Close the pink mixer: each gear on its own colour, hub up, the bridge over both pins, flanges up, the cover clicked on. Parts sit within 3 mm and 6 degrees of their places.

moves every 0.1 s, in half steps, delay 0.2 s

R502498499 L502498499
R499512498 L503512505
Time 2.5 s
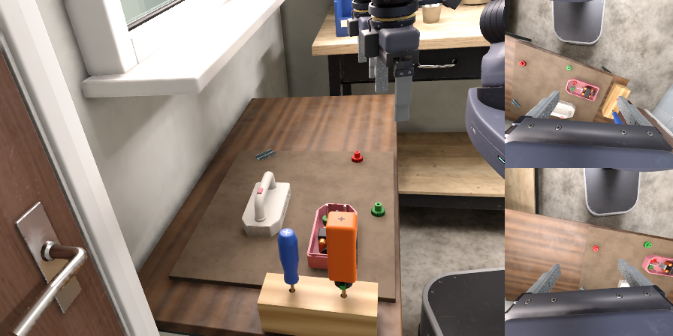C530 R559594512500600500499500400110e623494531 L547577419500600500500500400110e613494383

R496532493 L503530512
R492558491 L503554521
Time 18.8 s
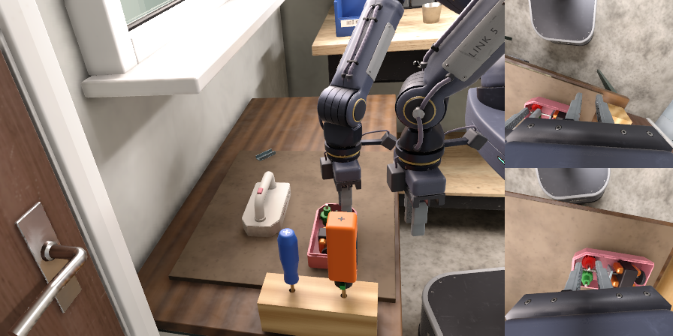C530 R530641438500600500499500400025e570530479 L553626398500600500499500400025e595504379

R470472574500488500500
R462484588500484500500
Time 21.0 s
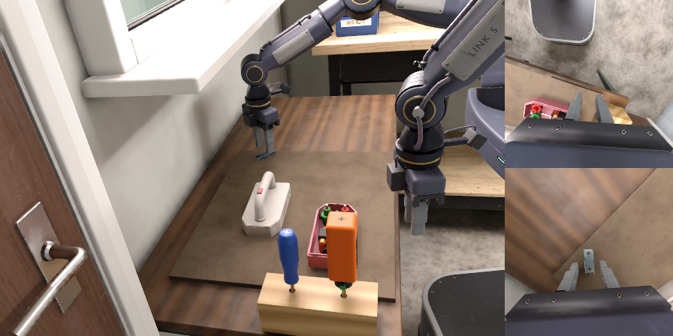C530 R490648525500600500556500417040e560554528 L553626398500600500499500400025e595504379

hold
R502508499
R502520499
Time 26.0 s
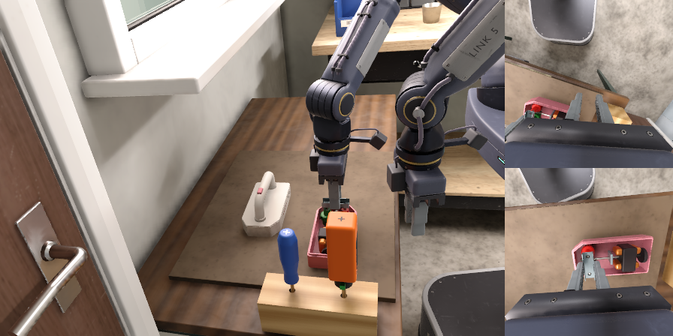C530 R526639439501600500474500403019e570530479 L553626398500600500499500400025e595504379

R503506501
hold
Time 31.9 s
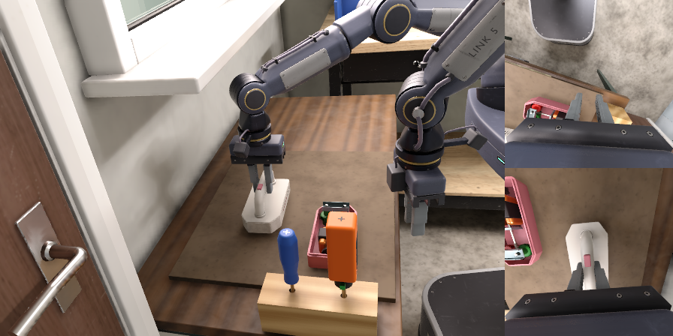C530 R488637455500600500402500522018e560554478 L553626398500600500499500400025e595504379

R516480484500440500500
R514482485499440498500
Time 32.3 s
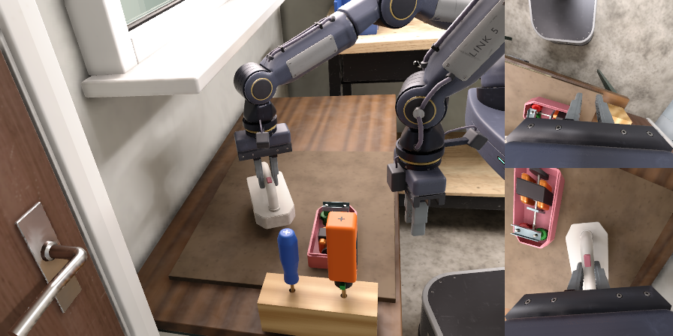C530 R492631452500600500401500487018e562548477 L553626398500600500499500400025e595504379

R511478487500442500500
R511478487500440500500
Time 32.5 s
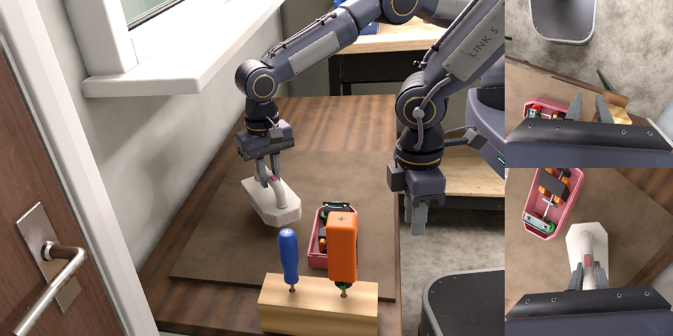C530 R493628449500600500409500459018e563546477 L553626398500600500499500400025e595504379

R512478486500440500500
R514480485500440500500
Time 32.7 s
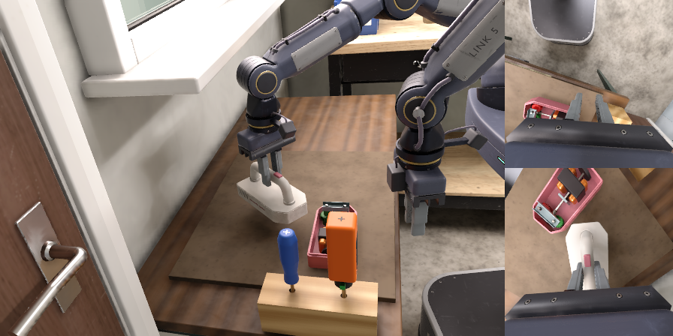C530 R494626448500600500420500440018e564545477 L553626398500600500499500400025e595504379

R515482486500440500500
R517484485500442500500
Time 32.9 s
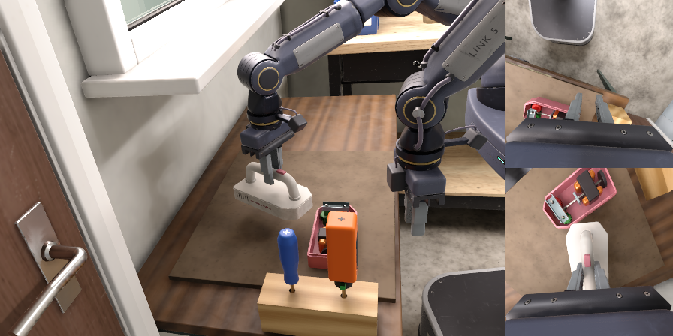C530 R495624446500600500436500423018e564543477 L553626398500600500499500400025e595504379

R518486487500440500500
R520488486500440500500
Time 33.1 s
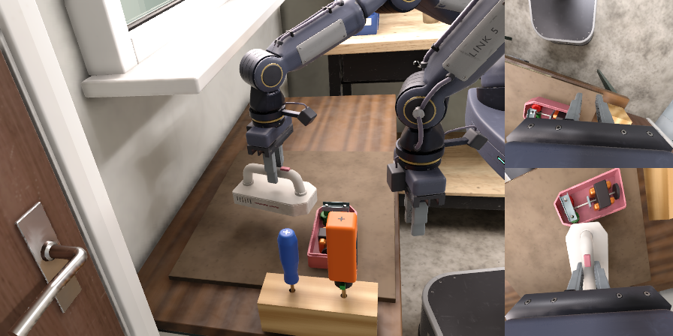C530 R496623445500600500451500413018e565541477 L553626398500600500499500400025e595504379

R521492485500440500500
R523494484500440500500
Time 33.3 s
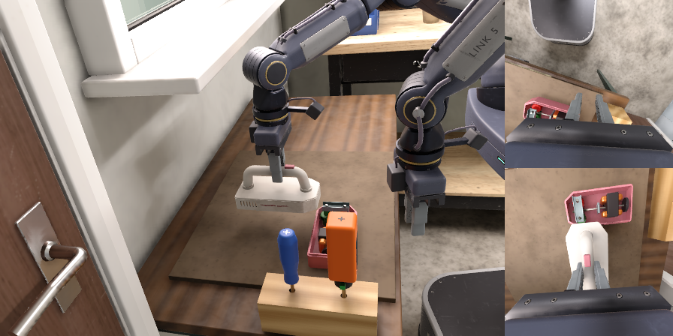C530 R498621442500600500478500403018e565540477 L553626398500600500499500400025e595504379

R521494485500440500500
R521496485500440500500
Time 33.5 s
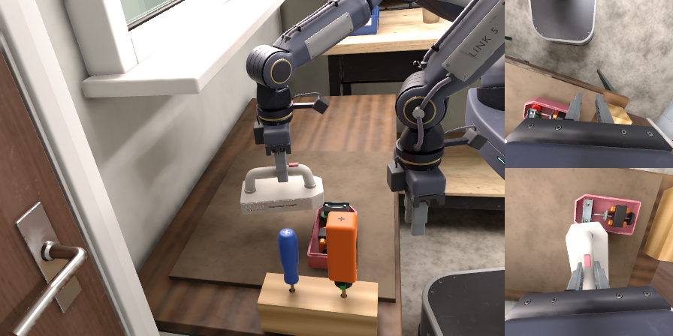C530 R500620441500600500500500400018e566538478 L553626398500600500499500400025e595504379

R524498486500440500500
R524500486500440500500
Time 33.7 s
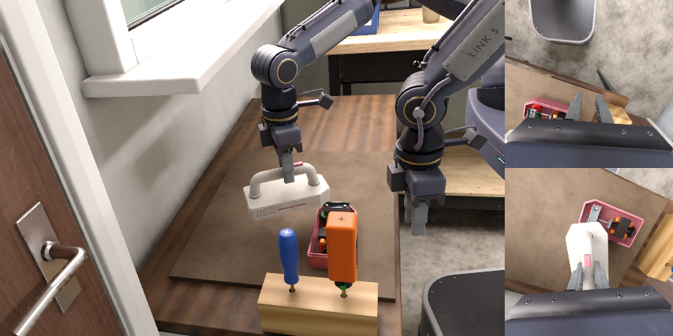C530 R503620439500600500523500403018e567537478 L553626398500600500499500400025e595504379

R522500487500440500500
R523502488500440500500
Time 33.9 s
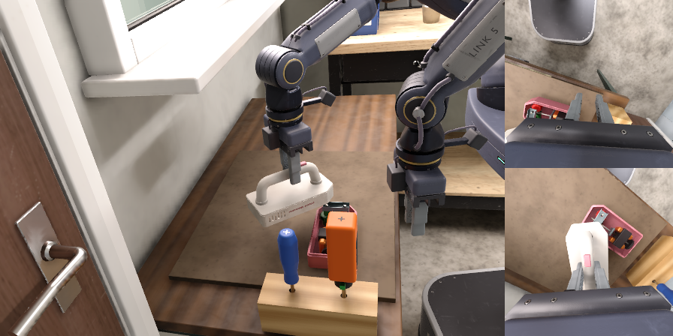C530 R505620437500600500545500411018e567536478 L553626398500600500499500400025e595504379

R523504488500442500500e495500512
R522504487500440500500e494502510
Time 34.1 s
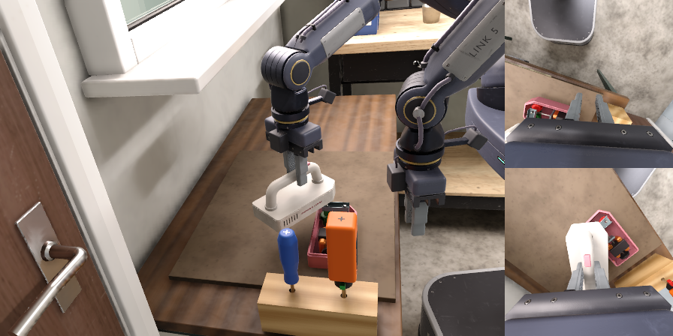C530 R507620436500600500560500420018e567535479 L553626398500600500499500400025e595504379

R522504487499444498500
R527506486500454500500
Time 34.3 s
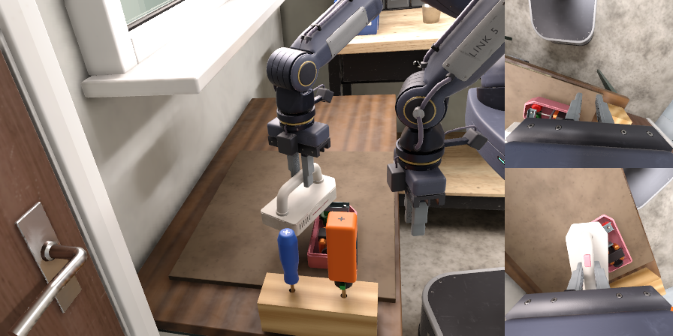C530 R509621434500600500577500436018e567534480 L553626398500600500499500400025e595504379

R529508485498468501500
R519504489498482501500
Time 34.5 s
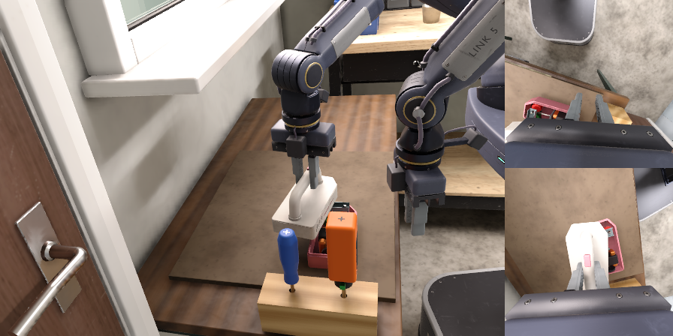C530 R512621432500600500592500460018e567534480 L553626398500600500499500400025e595504379

R506500499500494500500
hold
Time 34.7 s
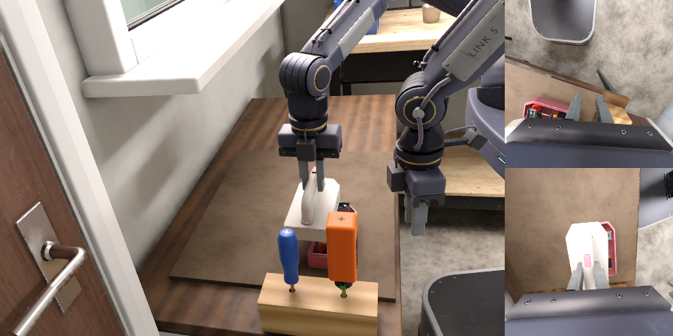C530 R515623430500600500596500472018e567533481 L553626398500600500499500400025e595504379

hold
hold
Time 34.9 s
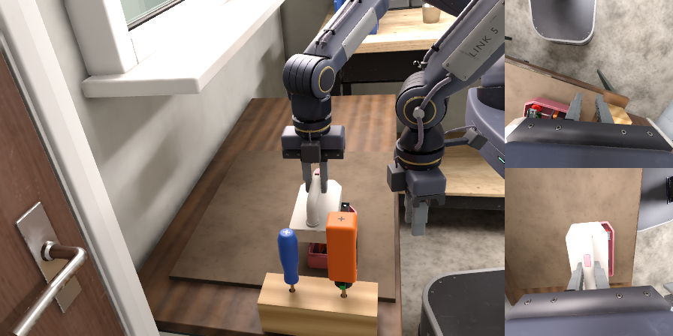C530 R516623430500600500597500475018e568533480 L553626398500600500499500400025e595504379

hold
R517498497
R530500492
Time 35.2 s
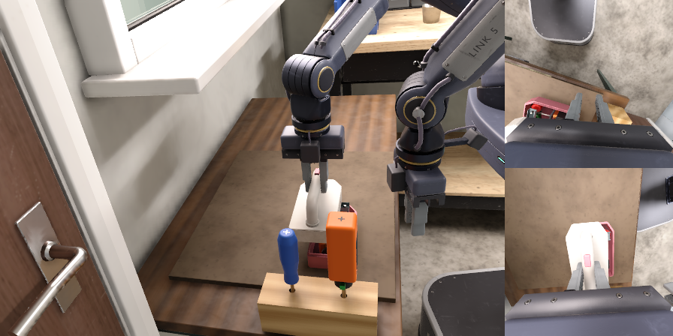C530 R516623430500600500597500475018e567533480 L553626398500600500499500400025e595504379

R534504491
R531512493
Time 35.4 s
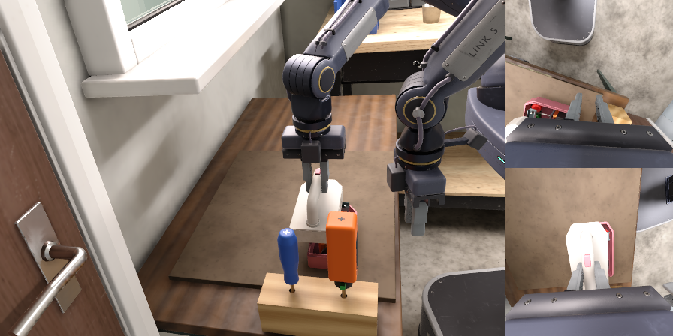C530 R516623430500600500597500474018e568533480 L553626398500600500499500400025e595504379

R520520498
R509526499
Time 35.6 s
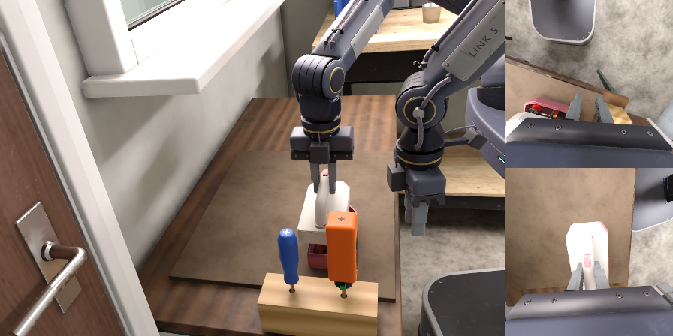C530 R519623429500600500597500474018e569531480 L553626398500600500499500400025e595504379

R505526501
R503520501
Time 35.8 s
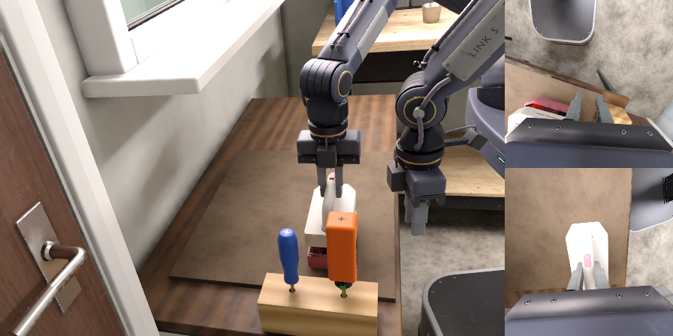C530 R523626428500600500597500474018e569531480 L553626398500600500499500400025e595504379

R501512502
R501508502
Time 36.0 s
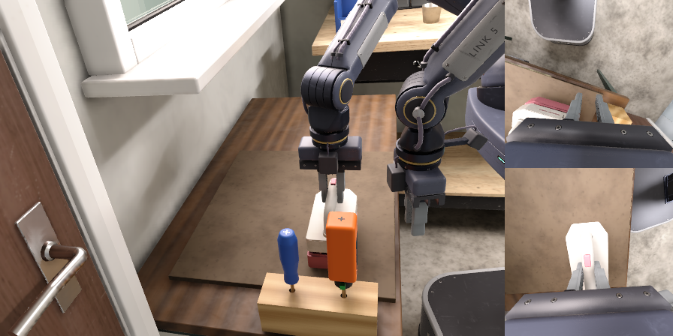C530 R523629428500600500597500474018e569532479 L553626398500600500499500400025e595504379

hold
hold
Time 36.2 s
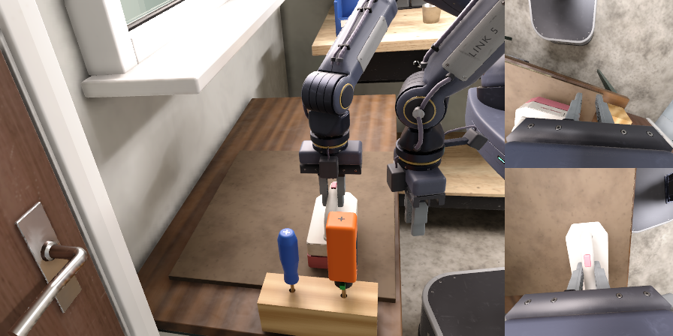C530 R523631428500600500597500474018e568533479 L553626398500600500499500400025e595504379

hold
R501510502
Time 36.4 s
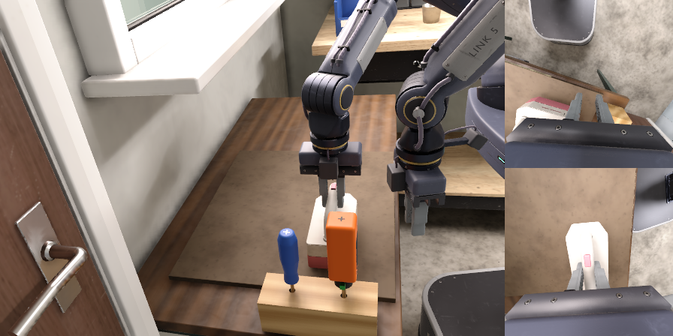C530 R523631428500600500597500474018e568533479 L553626398500600500499500400025e595504379

R501518502
R503526501
R503534501
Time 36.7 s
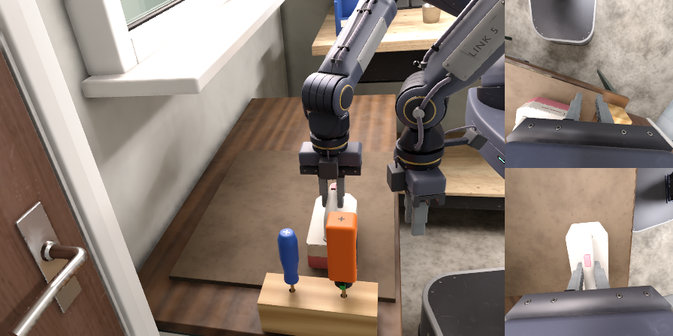C530 R523631428500600500597500474018e568533479 L553626398500600500499500400025e595504379

R503536501
hold
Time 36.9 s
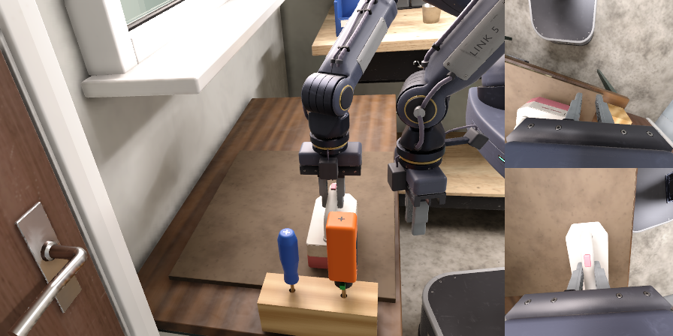C530 R523632428500600500597500474018e568534479 L553626398500600500499500400025e595504379

R503530501
R503522501
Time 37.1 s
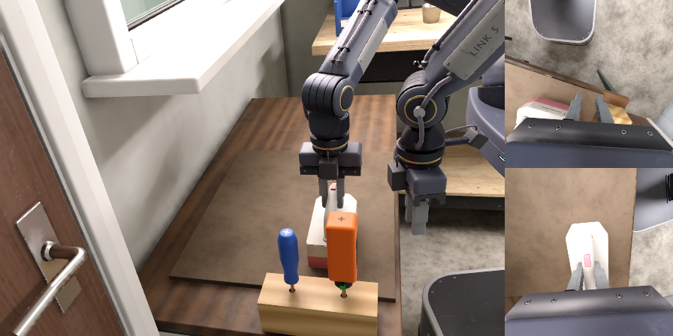C530 R523632428500600500597500474018e568534478 L553626398500600500499500400025e594504379

R503512501
R503500501
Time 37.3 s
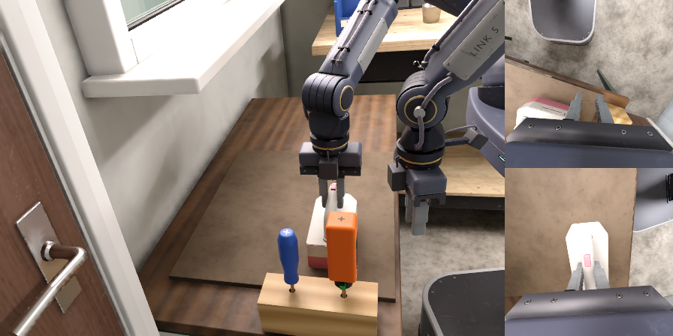C530 R523632428500600500597500474018e568534478 L553626398500600500499500400025e594504379

R503494501
R503490501
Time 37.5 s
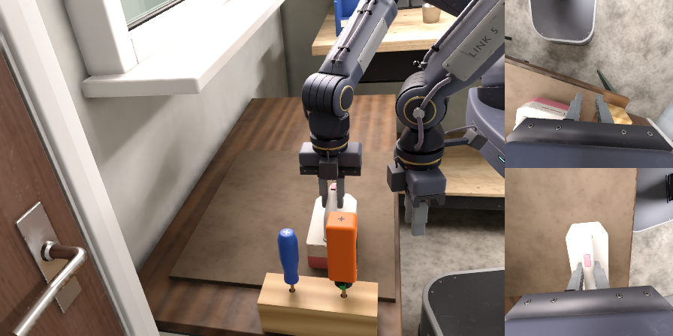C530 R523632428500600500597500474018e568534479 L553626398500600500500500400025e595504379

R503488501
hold
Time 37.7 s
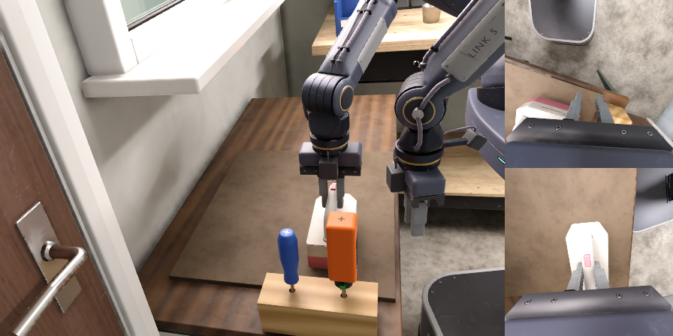C530 R523632428500600500597500474018e568533479 L553626398500600500500500400025e595504379

hold
hold
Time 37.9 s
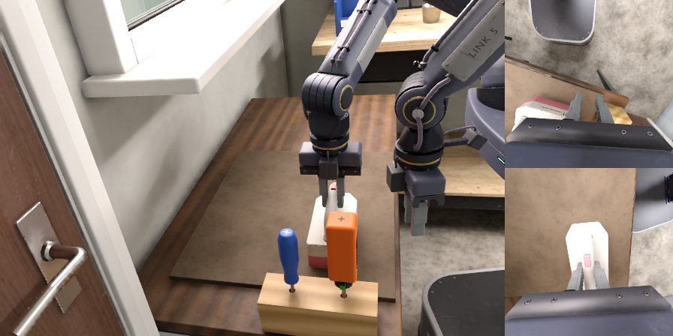C530 R523631428500600501597500474018e568533479 L553626398500600500500500400025e595504379

hold
R501500502
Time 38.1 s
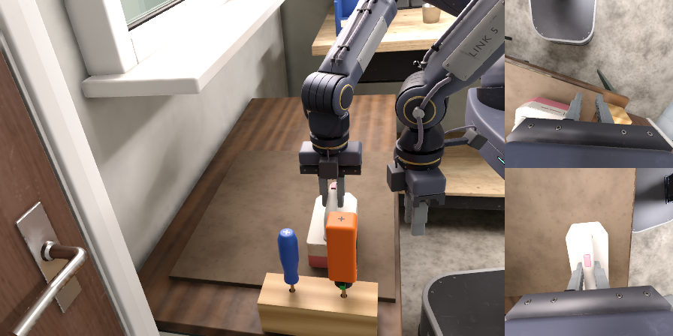C530 R523631428500600501597500474018e568533479 L553626398500600500499500400025e595504379

R501504502
R501502502
R502500499500500500522
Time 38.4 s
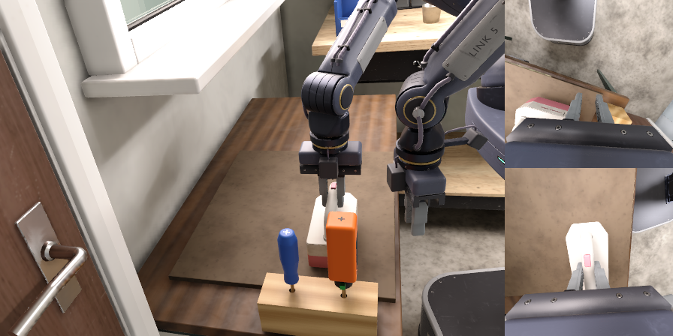C530 R523631428500600500597500474018e568533479 L553626398500600500499500400025e595504379

hold
hold
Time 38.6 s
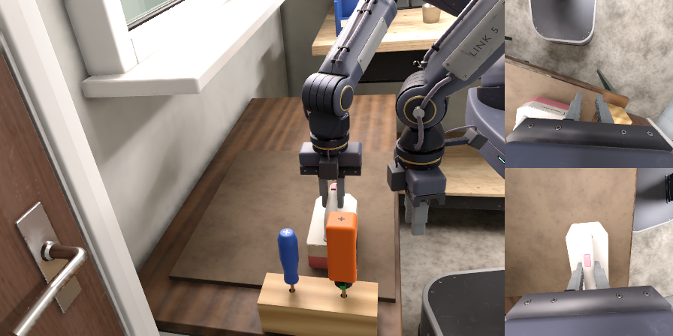C530 R523632428500600500597500474018e568533479 L553626398500600500499500400025e595504379

hold
hold
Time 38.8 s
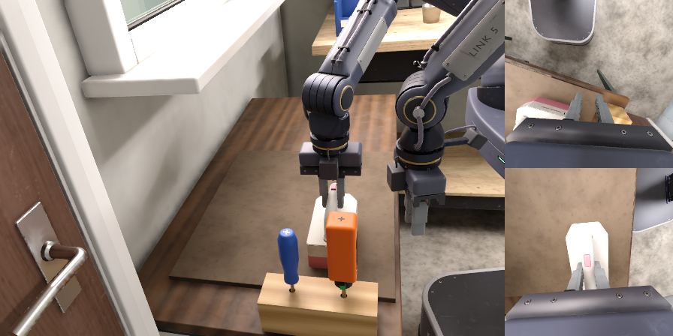C530 R523631428500600500597500474018e568533479 L553626398500600500499500400025e595504379

R502500503
R502496503
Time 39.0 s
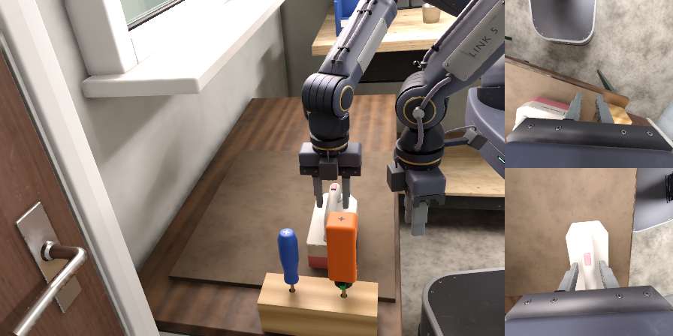C530 R523631428500600500597500474040e568533478 L553626398500600500499500400025e595504379

R502476503
R504454502
R507432500
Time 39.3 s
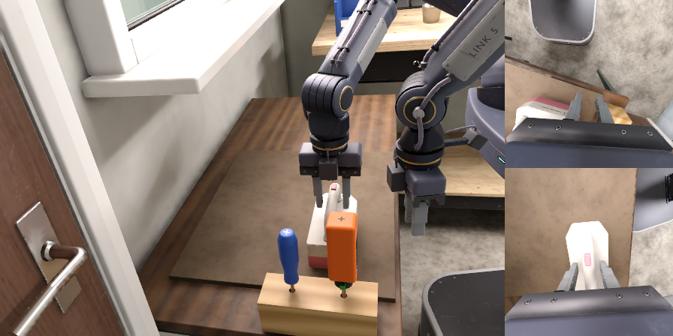C530 R523631428500600500597500474040e568533478 L553626398500600500499500400025e595504379

R514422501500500500520
R532428502
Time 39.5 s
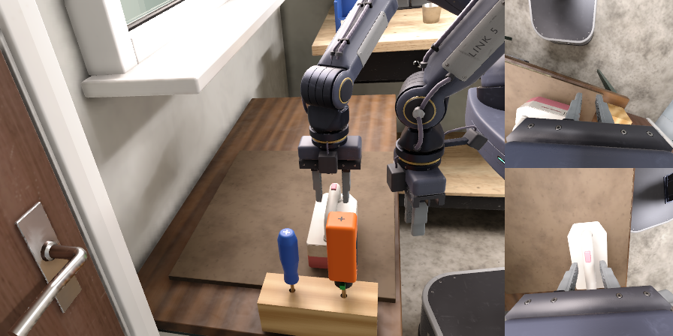C530 R523626428500600500597500474040e569531479 L553626398500600500499500400025e595504379

R549440501
R549458501
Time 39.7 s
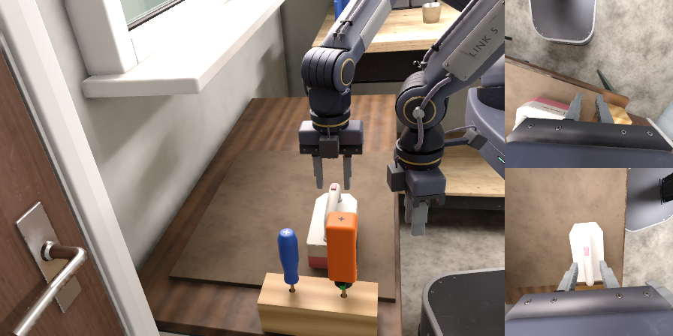C530 R524618428500600500597500474040e572526481 L553626398500600500499500400025e595504379

R538472501
R520486502
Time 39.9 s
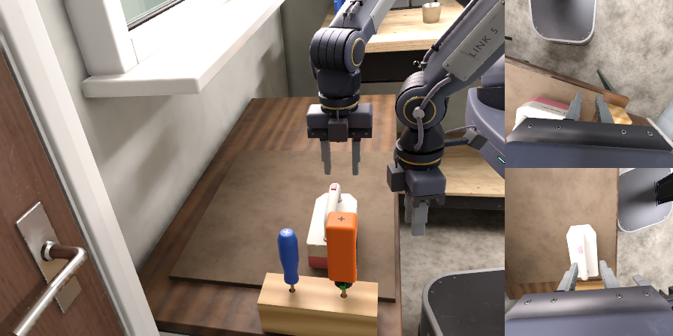C530 R528613428500600500597500475040e575520483 L553626398500600500499500400025e595504379

R508494502
hold
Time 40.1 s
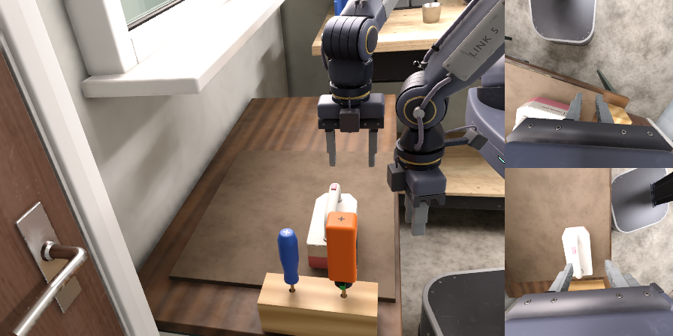C530 R533609428500600500597500475060e578517484 L553626398500600500499500400025e595504379

hold
R501500502
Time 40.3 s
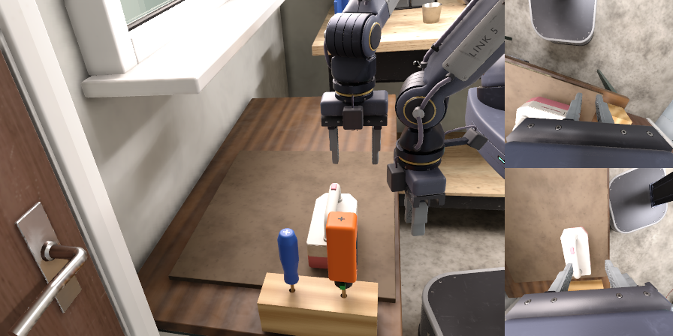C530 R534608428500600500597500474060e578517484 L553626398500600500499500400025e595504379

hold
hold
hold
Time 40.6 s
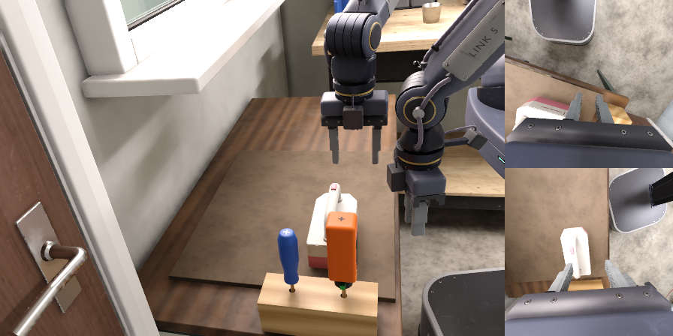C530 R534608428500600500597500474060e578517484 L553626398500600500499500400025e595504379

hold
hold
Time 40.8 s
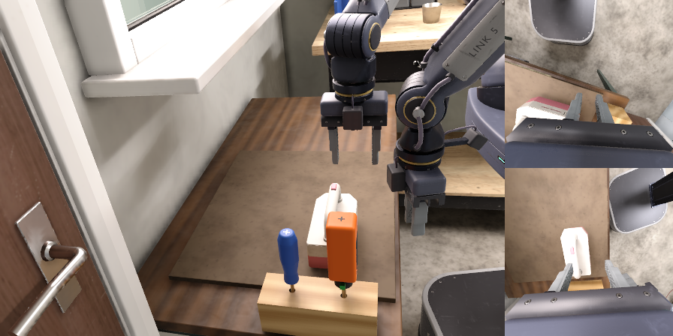C530 R534608428500600500597500474060e578517484 L553626398500600500499500400025e595504379

hold
hold
